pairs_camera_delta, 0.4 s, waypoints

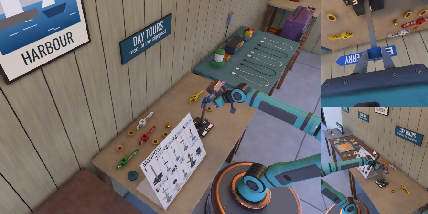R 288 -28 1419, -57 20 80, -61 54 -58, 33. Base. Camera 1203, 2 -72 -70

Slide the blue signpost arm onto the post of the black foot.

position x=-2 y=+94 z=+92 rotation rx=-0.1 ry=+0.1 rz=-0.1 grip=-10
